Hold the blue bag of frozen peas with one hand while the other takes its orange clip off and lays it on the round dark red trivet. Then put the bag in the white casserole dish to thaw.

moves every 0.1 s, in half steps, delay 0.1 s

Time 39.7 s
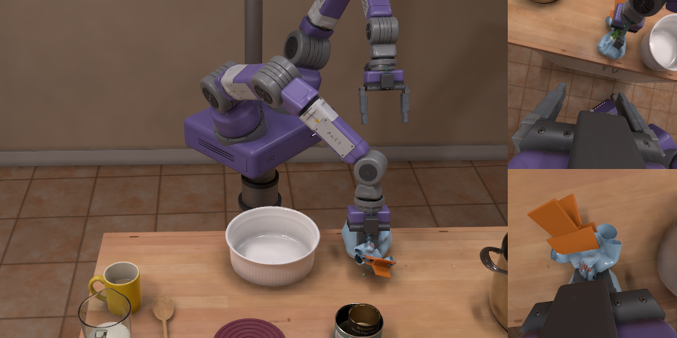C533 R571783593501597476400500497018e517689643 L587728662504590456400502494094e575650758

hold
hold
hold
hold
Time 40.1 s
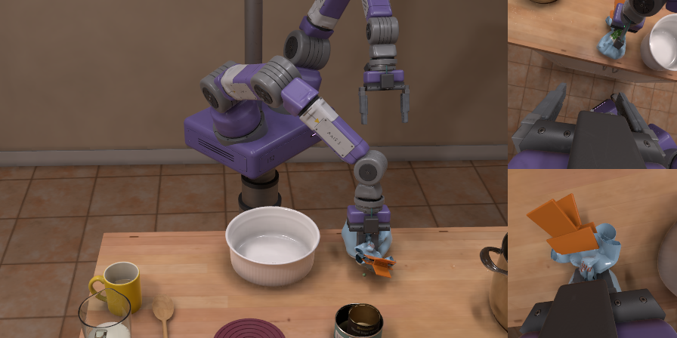C533 R571783593501597476400500497018e517689643 L587728662504590456400502494094e575650758

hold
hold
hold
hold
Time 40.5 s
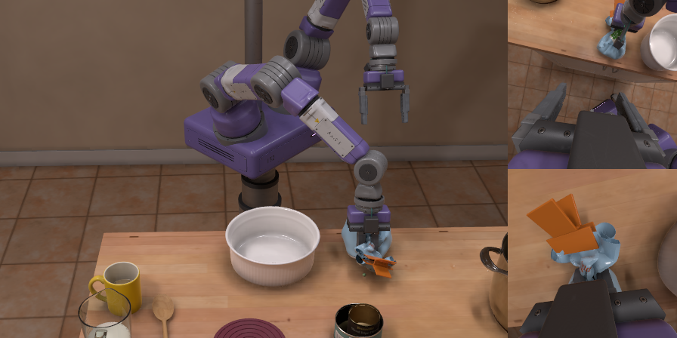C533 R571783593501597476400500497018e517689643 L587728662504590456400502494094e575650758

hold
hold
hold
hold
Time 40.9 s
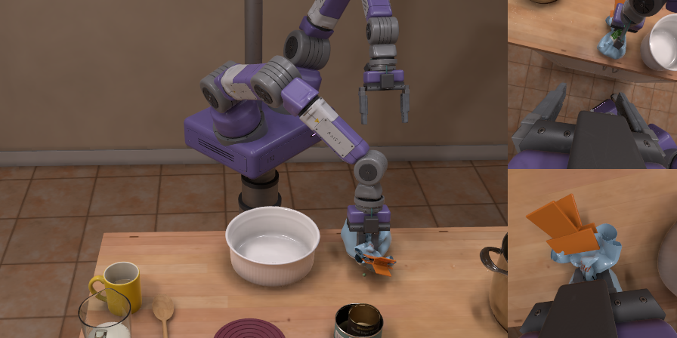C533 R571783593501597476400500497018e517689643 L587728662504590456400502494094e575650758

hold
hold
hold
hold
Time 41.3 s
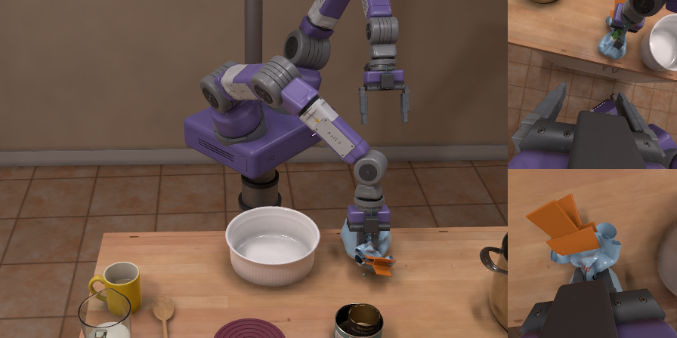C533 R571783593501597476400500497018e517689643 L587728662504590456400502494094e575650758

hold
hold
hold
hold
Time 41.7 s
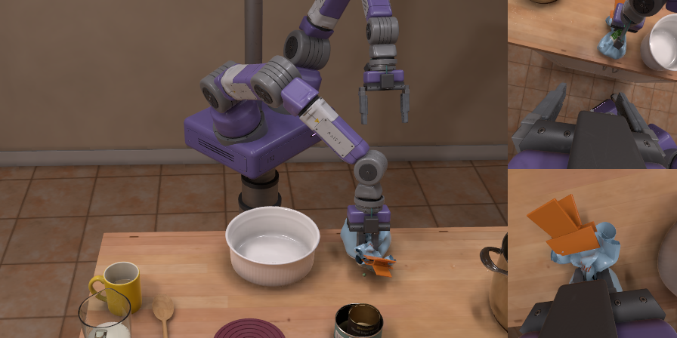C533 R571783593501597476400500497018e517689643 L587728662504590456400502494094e575650758

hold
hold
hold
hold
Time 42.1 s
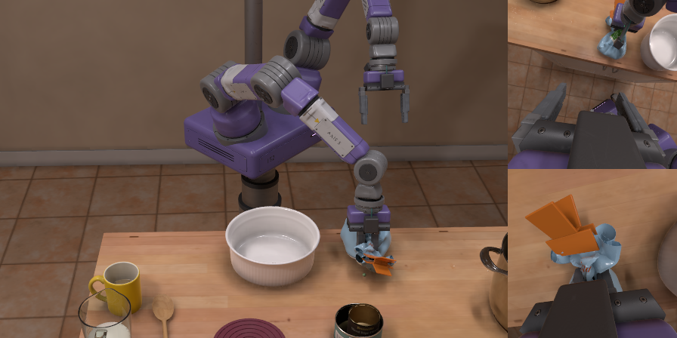C533 R571783593501597476400500497018e517689643 L587728662504590456400502494094e575650758

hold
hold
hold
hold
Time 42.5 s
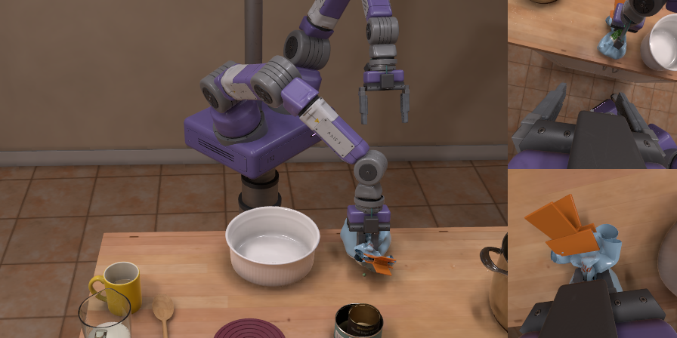C533 R571783593501597476400500497018e517689643 L587728662504590456400502494094e575650758

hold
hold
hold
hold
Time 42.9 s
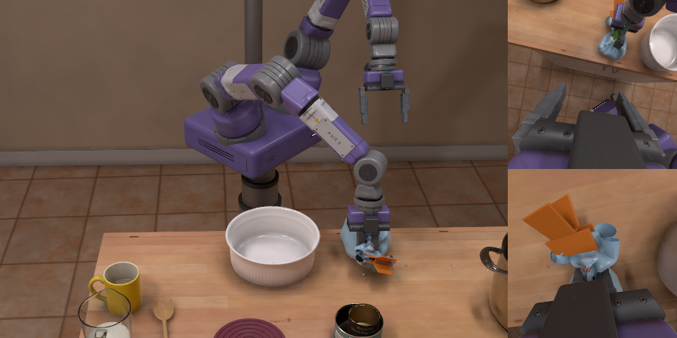C533 R571783593501597476400500497018e517689643 L587728662504590456400502494094e575650758

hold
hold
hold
R498502500498500500537
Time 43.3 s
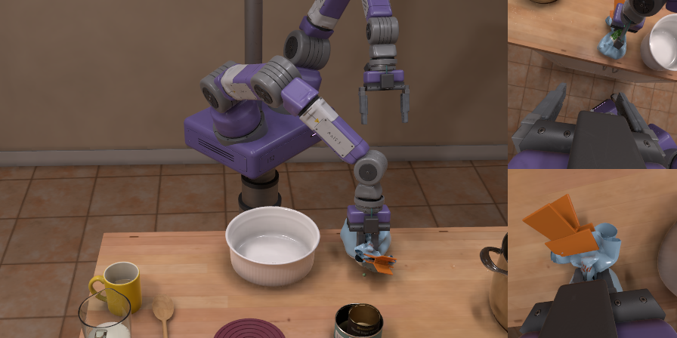C533 R571783593501597476400500497018e517689643 L587728662504590456400502494094e575650758

hold
R500500500500500500500
hold
hold
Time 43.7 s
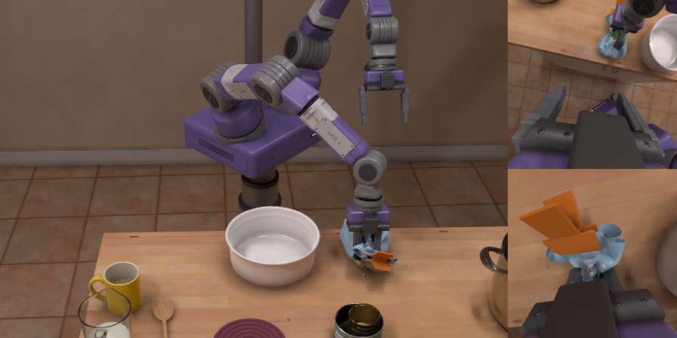C533 R571783593501597476400500497040e517688643 L587728662504590456400502494094e575650758

hold
R500498500500500500525
R500486502
R500472506
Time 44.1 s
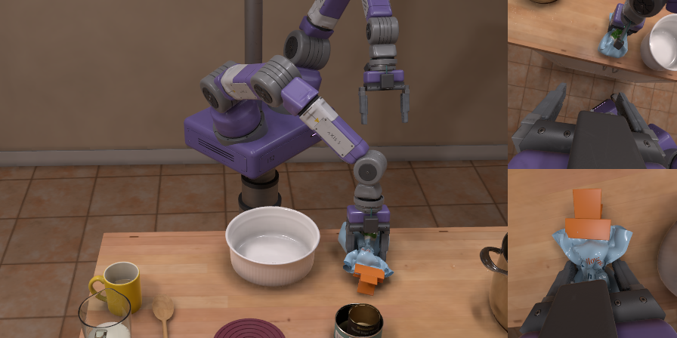C533 R571782593501597476400500497080e517688643 L587728662504590456400502494094e575650758

R501454512
R499438516
R497420518
R493410518502498498500 L500500498
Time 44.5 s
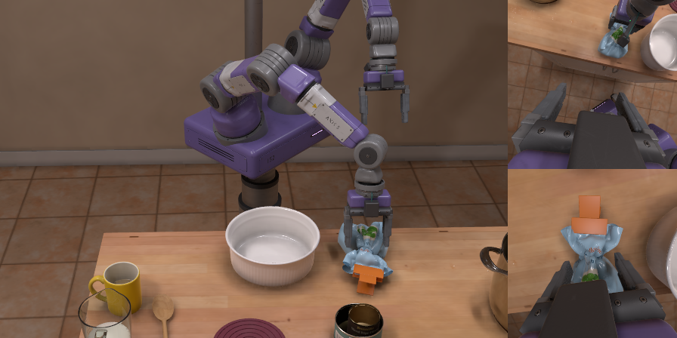C533 R571771596501597476400500497080e514682646 L587728662504590456400502494094e575650758

R480408511504496494500 L495506482
R468410501506492492500 L488512464
R460416494509490488500 L482518445498498498500
R454420490511490485500 L479522429
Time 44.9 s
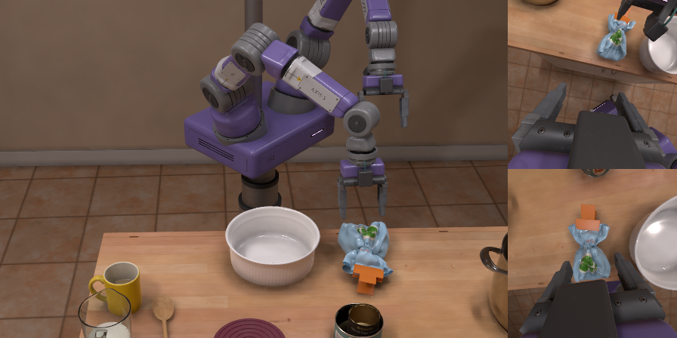C533 R566751597507597479400506493080e505671650 L586729657505589456400502493094e575651754

R449422486509488486500 L474528415498498498500
R449422486509488486500 L474530405498496498500
R449422486509488486500 L472532401496496498500
R449422486509488486500 L470532401496498498500
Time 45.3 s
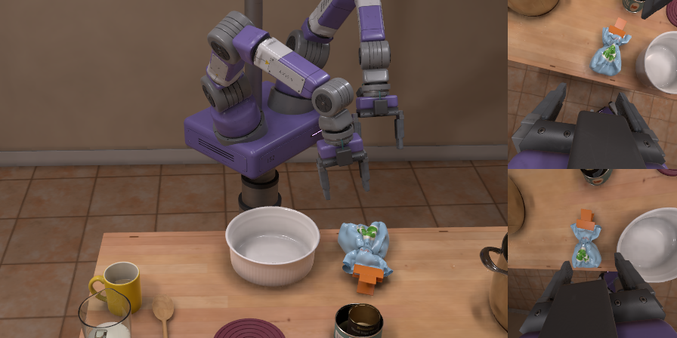C533 R555734595520597487403518485080e491665653 L581736638507589455400503491094e574657737

R449420486511488485500e458496504 L472530401496498498500
R449420486511488485500 L474530401496496498500
R449422486509488486500 L472534401
R451424488509488486500 L472538403496498496500
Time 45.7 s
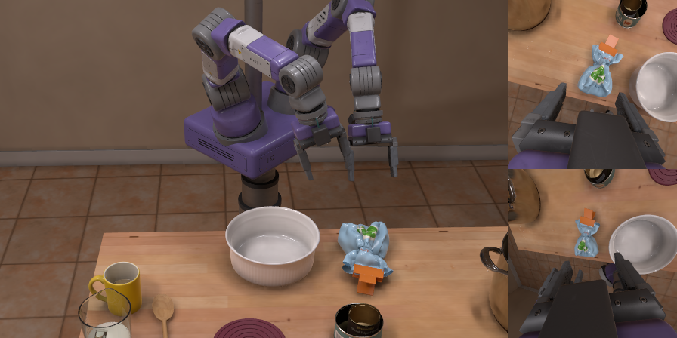C533 R544716592531595497407530478080e483663654 L574743616509588453401504489094e569668718

R458434490507490488500 L478550413
R466448491508492490500 L485564425498498498500
R478464495506494494500 L494572446
R486478497504496496500 L501568466
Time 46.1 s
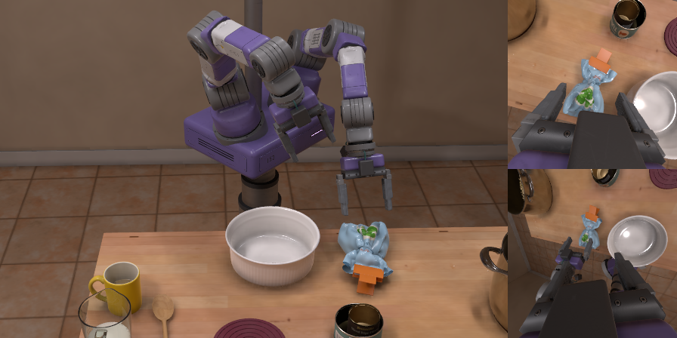C533 R535702589540592504412539474080e480665653 L570755598511587452401505487094e562687701

R494488500 L505552482
L504536490498500500500
L502520496
hold
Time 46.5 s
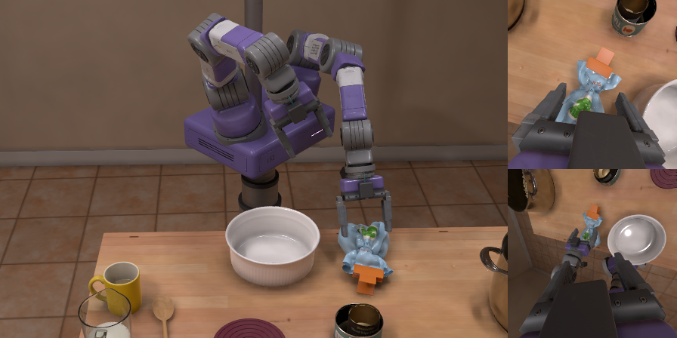C533 R534700589541591506413541473080e480666652 L570765595511587452401505487094e561698696

hold
hold
L498514496500502500500
L498530492
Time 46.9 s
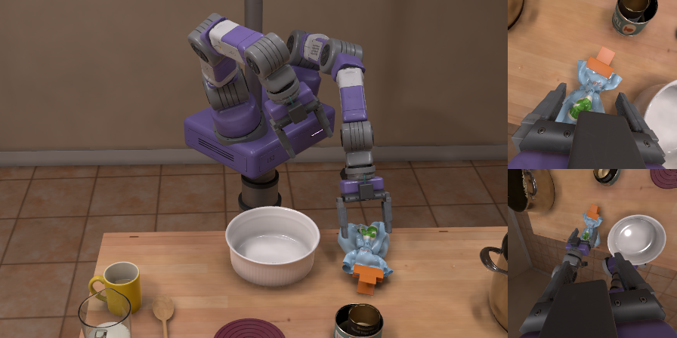C533 R534700589541591506413541473080e480666652 L570766595511587451401505487094e561698696

L500544490500504502500
L501550488500506502500
L501552488
L499548488498504500500
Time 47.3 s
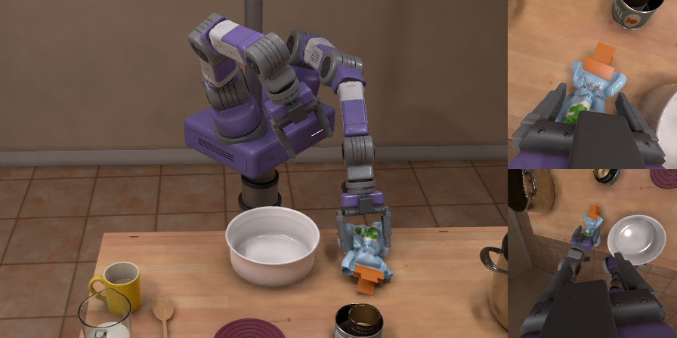C533 R534700589541591506413541473080e480666652 L570776592508587452401504491094e561706694

L497542488498504502500
L500534492500504502460
L502524494500504500460
L500516496500502500460
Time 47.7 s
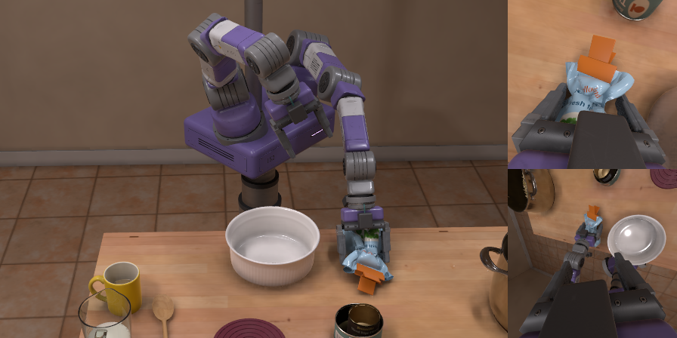C533 R534700589541591506413541473080e480666652 L570784590506587451400503494094e561716692

hold
L500502500500500500460
L500500500500500500460
L500500500500500500490
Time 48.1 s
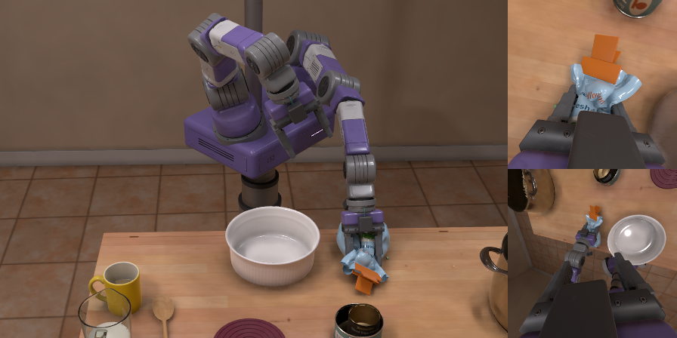C533 R534700589541591506413541473080e480666652 L570786590506587451400504494055e560719692

L498500500500500500490
L498502500500500500490
L500502500500500500490
L500502500500500500490
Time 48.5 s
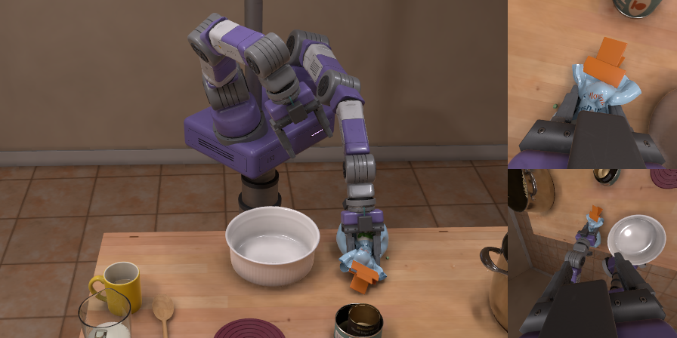C533 R534700589541591506413541473080e480666652 L570785590506587451400504494049e560719692

L500502500500500500490
L500504500500500500490
L500504500500500500490
L500504500500500500490
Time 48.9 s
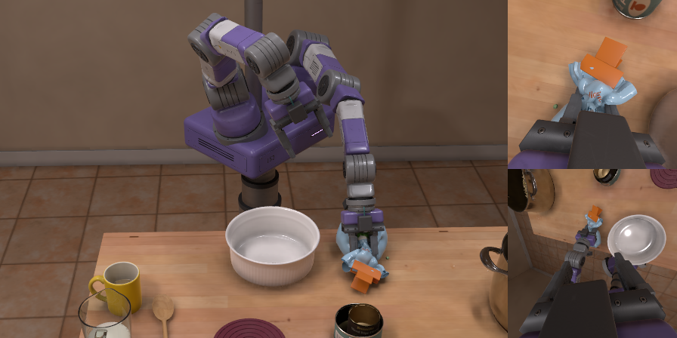C533 R534700589541591506413541473080e480666652 L570785590506587450400504494033e560719692

L500504500502500500490
L500504502502500500490
L500502500500500502490
hold
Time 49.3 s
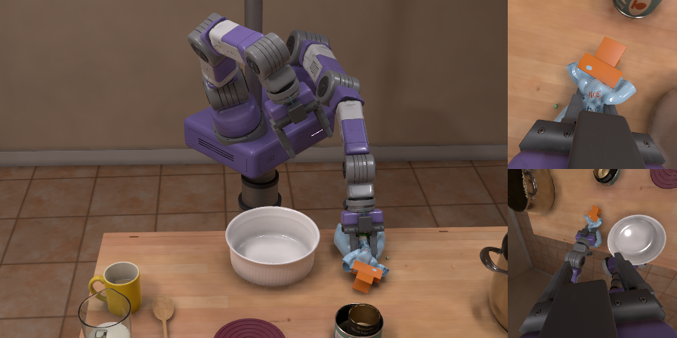C533 R534700589541591506413541473080e480666652 L570785590506587451400504494031e560719692

hold
R500500498500498498500 L500490500
R500500498502498498500 L500478500
R500498500504498496500 L498460500
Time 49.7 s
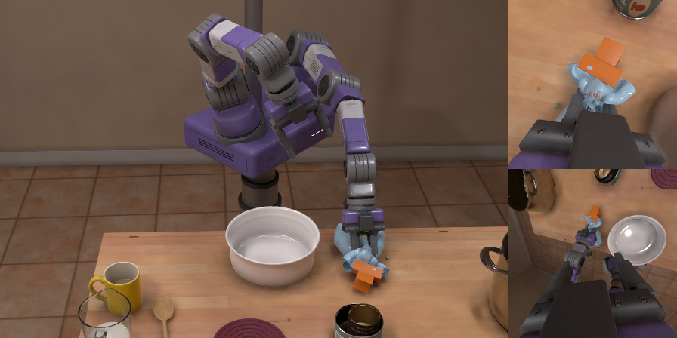C533 R534700589542591506413542472080e480666652 L570784590506587451400503494029e560719692

R500498502504496494500 L498444500500500500490
R500498502504494494500 L500424500500500500490
R500498500504496494500 L500412500498502500490
R500498500504496494500 L496404502494510502490
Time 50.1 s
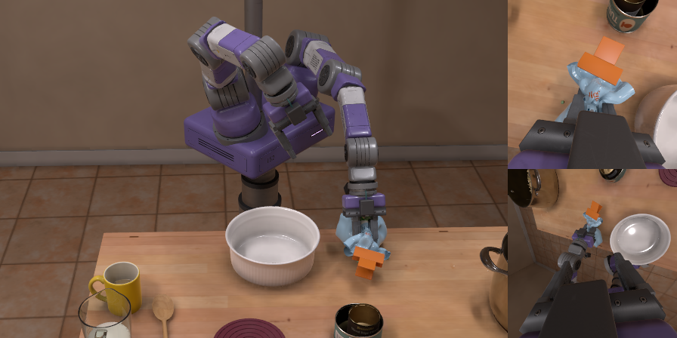C533 R534700589545589510416546471080e480668650 L570771590506587450400503494026e561712693

R500498502504494494500 L488410505490518506490
R500498502504494494500 L486432507486524509500
R500498500504496494500 L484458507484530509500
R500498502504496494500 L482470507484532509500
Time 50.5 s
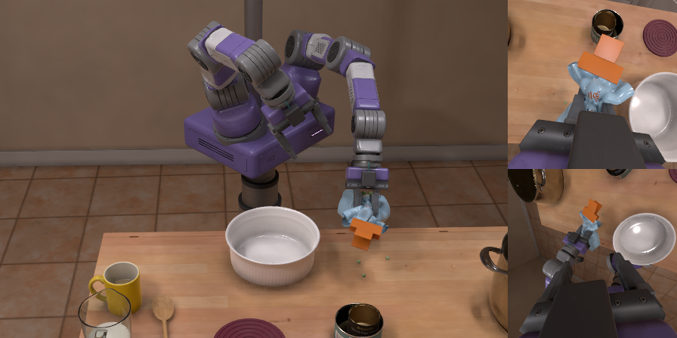C533 R534699590549586515419551469080e480669648 L567754591494582443400499509026e566698697

R500498502504496494500 L480470507482532511500
R500498502504494494500 L480470509482532511500
R500498500504494494500 L482472509482532509500
R500498500504496494500 L480472509482532509500
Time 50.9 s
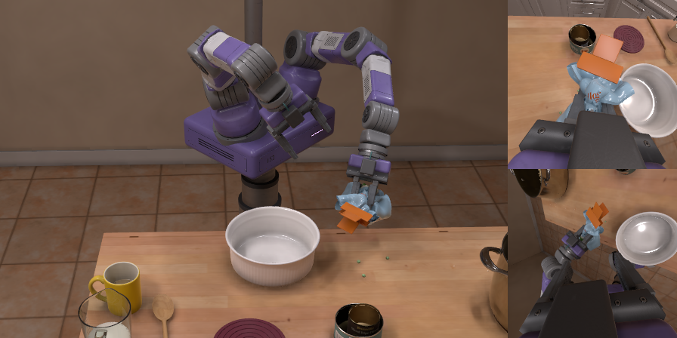C533 R534699590552583519423555468080e480671647 L563748592474573437406495533025e577695703

R500498500504496494500 L480470509482530511500
R498496502504494494500 L480470511482530511500
R500496502504494494500 L482472511482532509500
R500498502504496494500 L484470511482532509500
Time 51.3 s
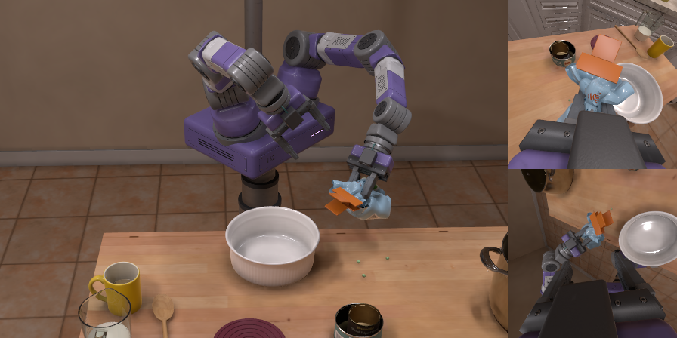C533 R534698590555580523427560467080e481674645 L559742594454562436416495554025e586698706

R500500500504496494500 L482472511482532511500
R498498500504494494500 L483470513482532511500
R500496502504494494500 L483472513484532509500
R500498502504496494500 L484474511484528509500
